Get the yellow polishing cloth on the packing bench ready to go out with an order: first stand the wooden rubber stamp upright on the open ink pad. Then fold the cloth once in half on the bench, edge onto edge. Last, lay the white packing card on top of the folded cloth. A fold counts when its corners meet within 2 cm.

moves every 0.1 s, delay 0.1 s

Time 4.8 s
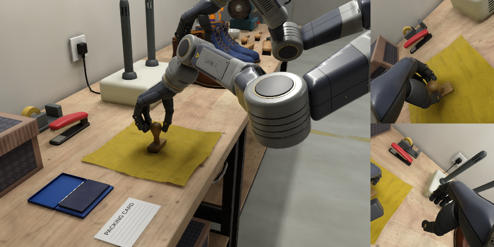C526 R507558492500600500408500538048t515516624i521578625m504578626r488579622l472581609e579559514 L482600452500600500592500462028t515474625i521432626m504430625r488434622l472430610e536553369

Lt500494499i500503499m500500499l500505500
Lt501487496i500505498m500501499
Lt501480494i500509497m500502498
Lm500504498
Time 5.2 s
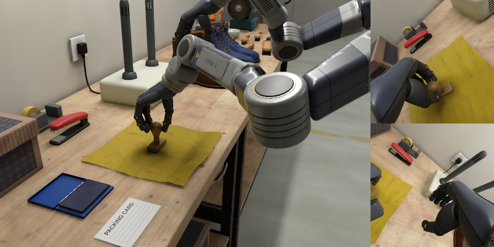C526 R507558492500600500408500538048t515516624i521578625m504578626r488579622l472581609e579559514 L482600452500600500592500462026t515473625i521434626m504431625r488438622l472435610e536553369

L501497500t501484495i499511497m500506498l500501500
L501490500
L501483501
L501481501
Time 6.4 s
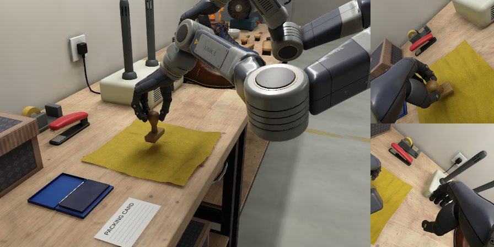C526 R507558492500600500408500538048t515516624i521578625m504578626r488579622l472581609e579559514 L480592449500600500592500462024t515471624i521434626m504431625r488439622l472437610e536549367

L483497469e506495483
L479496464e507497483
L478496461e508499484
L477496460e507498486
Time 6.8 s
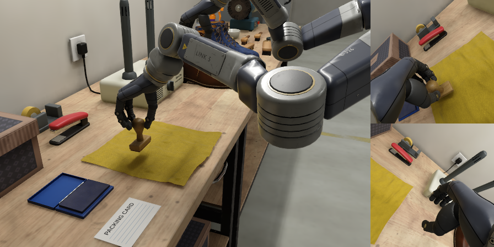C526 R507558491500600500408500538048t515516624i521578625m504578626r488579622l472581609e579559514 L471591436500600500592500462024t515471624i521434626m504431625r488439622l472437610e538548361

L477495460e507499488
L477495460e505498491
L478496460e503496493
L477495460
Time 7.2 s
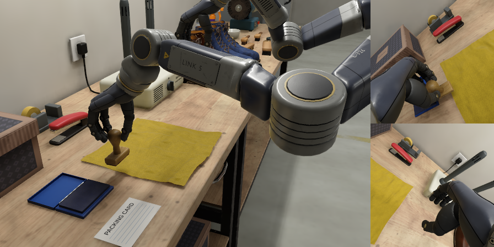C526 R507558491500600500408500538048t515516624i521578625m504578626r488579622l472581609e579559514 L460589418501600500592500462024t515471624i521434626m504431625r488439622l472437610e541547355

L478496461
L481500466
L485505472
L491510484
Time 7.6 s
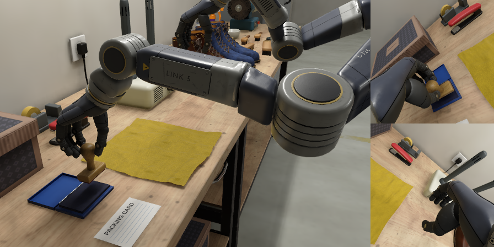C526 R507558491500600500408500538048t515516624i521578625m504578626r488579622l472581609e579559514 L450590400501600500592500462024t515471624i521434626m504431625r488439622l472437610e542547353

L497512494
L501507500
hold
hold
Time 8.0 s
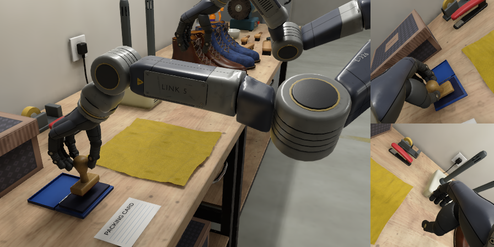C526 R507558492500600500408500538048t515516624i521578625m504578626r488579622l472581609e579559514 L448593399500600500592500462024t515471624i521434626m504431625r488439622l472437610e542549354

hold
L500502500e498498502
L499506499e498499503
L499506499t502485496i499512497
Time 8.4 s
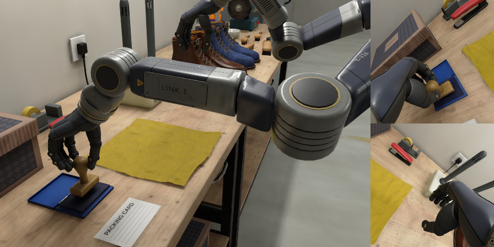C526 R507558491500600500408500538048t515516624i521578625m504578626r488579622l472581609e579559514 L448594398500600500592500462024t515471624i521434626m504431625r488439622l472437610e542548354

L500506500t502489497i499509498m500505499
Lt501496499i500503499m500502499
L501500501t500501500i500499500m500499500r500499500l500499500
Lt499502500i500498500m500497500r500497500l500497500
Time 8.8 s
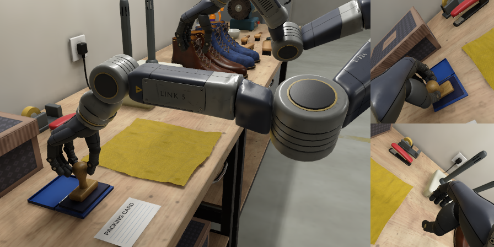C526 R507558491500600500408500538048t515516624i521578625m504578626r488579622l472581609e579559514 L447597398500600500592500462025t516472624i521433626m504431625r488439622l472437610e542549354

Lt499502500i500496500m500496500r500496500l500496500
Lt500503500i500496500m500495500r500495500l500495500
Lt500509500i500492500m500493500r500487500l500488500
Lm500497500r500489500l500489500
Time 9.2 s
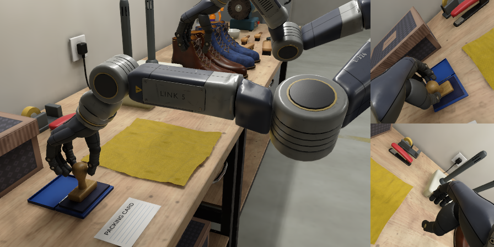C526 R507558491500600500408500538048t515516624i521578625m504578626r488579622l472581609e579559514 L447597398500600500592500462033t515475624i521429626m503426625r488434622l472432610e542549355

Ll500491499
Lr500497500
hold
hold
hold
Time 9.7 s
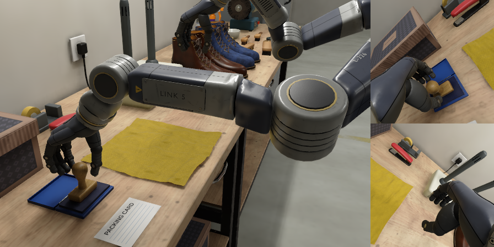C526 R507558491500600500408500538048t515516624i521578625m504578626r488579622l472581609e579559514 L447597398500600500592500462044t515482624i521423626m503424625r488423622l472421609e542549355

R500505497 L502489500t500502500i500498499m501498500r500498500l500498500
R499512492 L503479501
R498520487500501500500 L510473507t500502500
R496527484 L520474515m500499500
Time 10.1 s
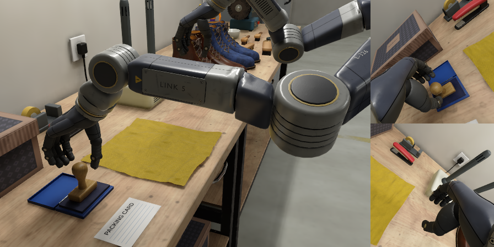C526 R506563488500600500408500539048t515516624i521578625m504578626r488579622l472581609e580562512 L449590399500600500592500462048t515484624i521422625m504422625r488422622l472419609e542547353

R495532481500501501500 L531483525500501500500e505494490
R495536479 L539496532
R495538480500501500500 L542503534500501500500
R496539483e506513492 L542506534500502500500
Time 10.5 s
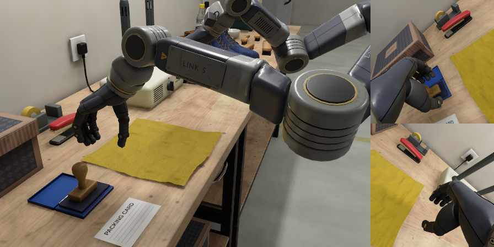C526 R503579479500600500408500540048t515516624i521578625m504578626r488579622l472581609e582569507 L464586412500600500592501461048t515484624i521421625m504421625r488421622l472419609e546547348

R497536488e507512496 L538513531
R499531492 L532518526
R500523495 L523517519
R501515498 L514513512e500506503
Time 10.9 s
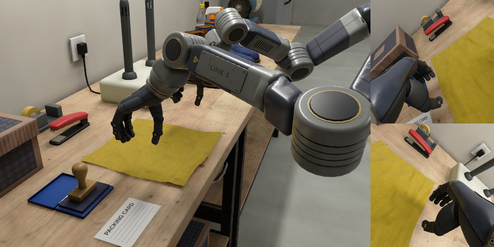C526 R502592475501600500408500540048t515516624i521578625m504578626r488579622l472581609e584573506 L477592422499600500591501459048t515484624i521421625m504421625r488421622l472419609e547551348

R501506499 L507507506e499501502
L503502502
hold
hold
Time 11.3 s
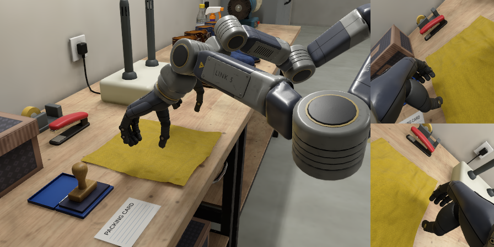C526 R501595474500600500408500540048t515516624i521578625m504578626r488579622l472581609e586574505 L480595424500600500591500459048t515484624i521421625m504421625r488421622l472419609e548553348

hold
hold
R502499501
R502498502
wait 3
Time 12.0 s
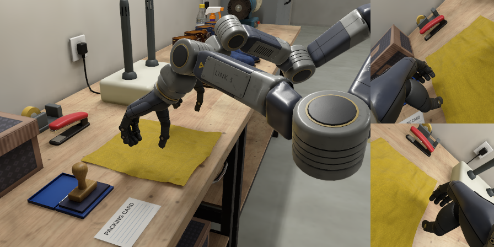C526 R501595475500600500409500540048t515516624i521578625m504578626r488579622l472581609e586574505 L479595424500600500591500459048t515484624i521421625m504421625r488421622l472419609e548553348

R496505501 L496505501
R490513503 L489511502
R483520505 L481519504
R478525506 L476524505
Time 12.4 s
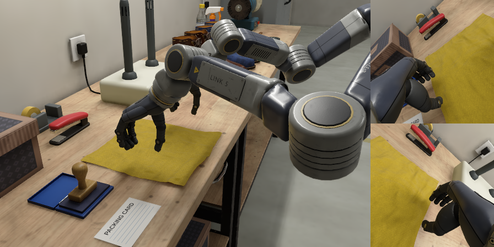C526 R497600476501600500409500540048t515516624i521578625m504578626r488579622l472581609e585574504 L474600425500600500591500459048t515484624i521421625m504421625r488421622l472419609e546555352

R480525505 L478525505
R486522504500501501500 L483521504
R493517503 L492516502e496503509
R499512501 L499512501
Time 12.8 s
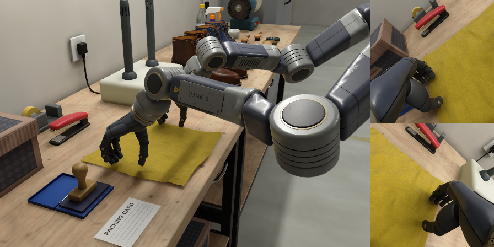C526 R489610478500600500409500541048t515516624i521578625m504578626r488579622l472581609e584573502 L466610427500600500591500459048t515484624i521421625m504421625r488421622l472419609e544557358

R502509500 L501509500
R502507500 L502507500
hold
hold
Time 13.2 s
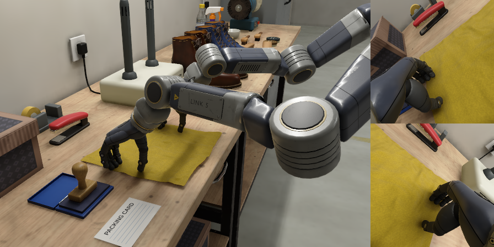C526 R489613478500600501409499541048t515515624i521578625m504578625r488579622l472581609e584574502 L466613427499600500591501459048t515484624i521421625m504421625r488421622l472419609e544559358

hold
R501503501
Rt501505500i500496500m500495500r500496500l500496500 Lt500496500i500504500m500504500r500504500l500506500
Ri500495500m500495500r500495500l500495500 Lt500495500r500505500
Rm500495500r500495500l500495500 Li500504500m500504500r500505500l500506500
R502503501t500505500i500496500m500495500r500495500l500495500 L501502501i500504500m500504500r500505500l500506500
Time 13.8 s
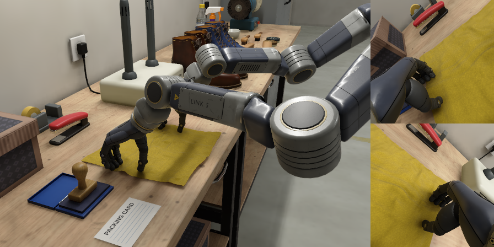C526 R489613478500600500409499541042t515517624i521574625m504574625r488575622l472577609e584573501 L466613427500600500591500459044t515483624i521425625m504425625r488425622l472424609e544559358

Rt500505500i500496500m500495500r500495500l500495500 Lt500496500i500504500m500504500r500505500l500506500
Ri500496500m500495500r500495500l500495500 Lm500504500r500505500l501506500
Rt500505500i500496500m500495500r500495500l500495500 Lt500495500i500504500m500504500r500505500l501505500
R501503501500500500500t501506500i500496500m500495500r500495500l500495500 Lm500504500r500505500l500505500
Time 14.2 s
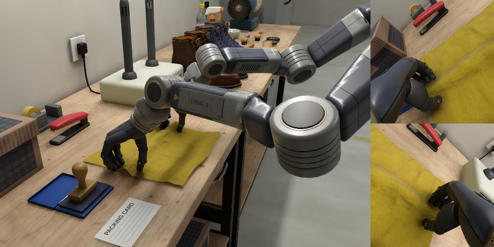C526 R490613477500600500409500541035t514519625i521570625m504568625r488569622l472571609e584573501 L466613427500600500591500459038t514482624i521429625m504429625r488431622l472431609e544558358

Ri500496500m500495500r500495500l500495500 Lt501495500i500504500m500504500r500505500l500504500
Rt501507500i500496500m500495500r500495500l500495500 Lt501494500i500503500m500504500r500505500l500505500
Rt501507500i500496501m500495500r500495500l500495500 Li500503501m500504501r500505500l500505500
Rt501508499i500496500m500495500r500495500l500495500 Lt501494500i500503501m500504501r500505500l500504500
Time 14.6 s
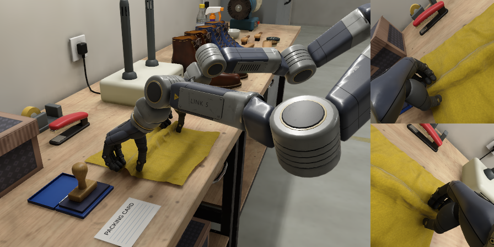C526 R489613477500600500409500541027t514522625i521565625m504562625r488563622l472565609e584573501 L466613427500600500591500459031t515479625i521433625m504434625r488437622l472437609e544558358

Rt500508499i500495500m500495500r500495500l500495500 Lt500493500i500504500m500505500r500505500l500505500
Rt500508500i500494500m500495500r500494500l500495500 Lt500494500i500506500m500506500r500506500l500505500
R502503502t500506500i500495500m500495500r500494500l500495500 Lt500494500i500506500m500506500r500506500l500505500
Rt500506500i500494500m500495500r500494500l501494500 L502503500t500493500i500506500m500505500r500506500l500505500
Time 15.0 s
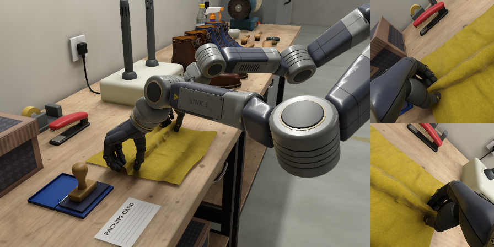C526 R489613477500600500409500541014t515529625i521559626m504556626r488557622l472559609e584574501 L466613427500600500591500459020t515473625i521438626m504440626r488444622l472443609e544558358

Rt500507500i500494500m500495500r500494500l501494500 Lt500493500i500506500m500506500r500506500l500505500
Rt500508500i500494500m500494500r500494500l501494500 Lt500493500i500506500m500506500r500506500l500505500
Rt500508499i500493499m500494499r500495500l500495500 Lt500492500i500506500m500506500l501504500
Rt500509499i500493499m500495500 Lt500491499i500507499m500506499
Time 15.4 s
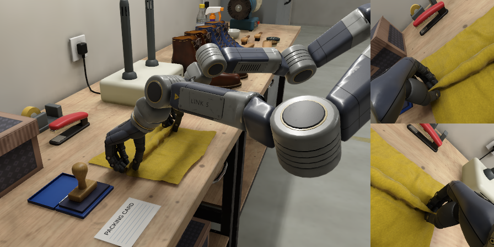C526 R490613477500600500409500541002t515534625i521553626m504550626r487549622l473551609e584574501 L466613427500600500591500459007t515468625i521445626m504447626r487451622l472449609e544558358

Rt500509499 Lt500490499i500507499m500506500
Rt500507499i500498499m500499499 Lt500490499i500506499l500501500
Rt502520493i499491496m501495497 Lt500492499i500502500m500501500
Rt504533485i498484493m501491495 Lt502479493i499510496m500505497r500501500
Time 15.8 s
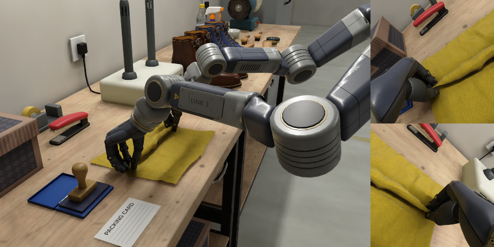C526 R489613477499600500409500541000t515536626i521549625m504548626r488547622l472549609e584573501 L466612427500600500591500459000t515464626i521450626m504452626r488452622l473451609e544558358

Rt506543477i497478489m501488494 Lt504465484i498517492m501509494
Ri497479489 Lt506457477i497523489m501513493
hold
hold
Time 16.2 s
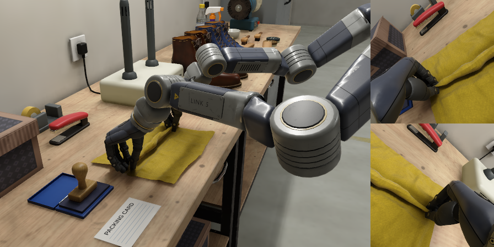C526 R489613477499600500409500541000t515537625i521549625m505547626r488547622l472549609e584574501 L466613427500600500591500459000t516461625i522449626m505452626r488453622l472451609e544558358

Lm500512493
Rt505541478
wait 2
R501498502m500489493 L502498500
R501493502 L501492500
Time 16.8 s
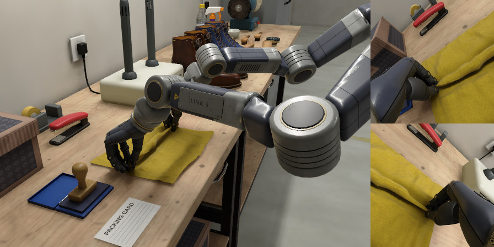C526 R489613477500600500409500541000t515538625i522550625m505547626r488547622l472549609e584573501 L466612427500600500591500459000t515460625i522449626m505452626r488453622l472451609e544558358

R500486502 L499485501
R499481503 L498481501
R498483503 L498483502
R498488503 L499488502
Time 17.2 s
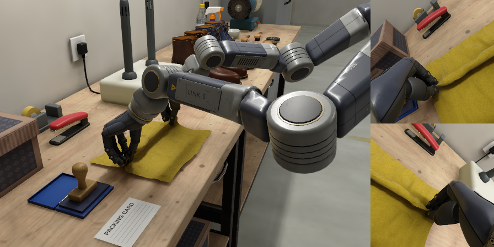C526 R488607478500600500409500541000t516539625i522550626m505547625r488547622l472549609e583572502 L465607427500600500591500459000t515460625i522449626m505452626r488453622l472451609e543556358

L499494501
R501498501
hold
hold
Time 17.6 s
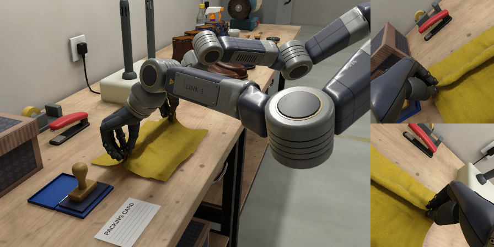C526 R487605478500600500409500541000t516539625i522550626m505547625r488547622l472549609e582570502 L464605428500600500591500459000t515460625i522449626m505452626r488453622l472451609e542555359

R497493503 L497492502
R490485506 L490485505e490488509
R483476509 L483477508e485482515
R478470511 L477471511
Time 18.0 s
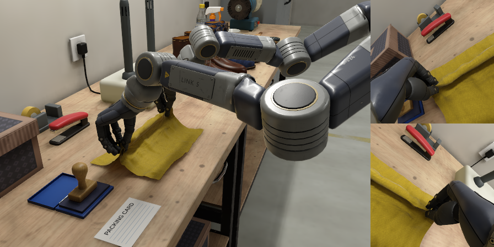C526 R483599481500600500409500541000t516539625i522550626m505547625r488547622l472549609e578565501 L460599430500600500591500459000t515460625i522449626m505452626r488453622l472451609e538550362

R475466512 L474466512
R474465513 L475465512
R478468511 L478468511
R481472510 L481473509
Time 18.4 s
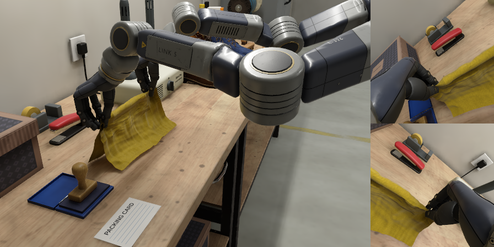C526 R471585486500600500409500541000t516539625i522550626m505547625r488547622l472549609e571548496 L448585435500600500591500459000t515460625i522449626m505452626r488453622l472451609e532542373

R485478508 L485478508
hold
R505501500 L505502499
R517514495 L516514493e505508483
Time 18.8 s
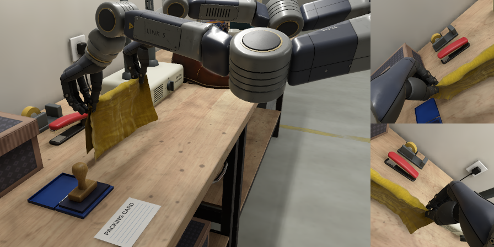C526 R467580487500600500409500541000t516539625i522550626m505547625r488547622l472549609e569540492 L444580436500600500591500459000t515460625i522449626m505452626r488453622l472451609e530539378

R525522491 L524522490
R530526489e514541519 L529526488
R533527488 L533527487
R535528487 L535527486
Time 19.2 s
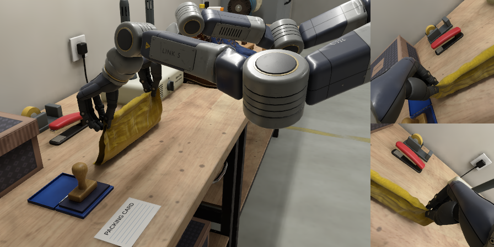C526 R477589483499600500409499541000t516539625i522550626m505547625r488547622l472549609e573554499 L454590432499600500591501459000t515460625i522449626m505452626r488453622l472451609e534544368

R536527487 L535527485
R533523487 L532523487e518515478
R528518489 L527517489
R524512491 L524511490
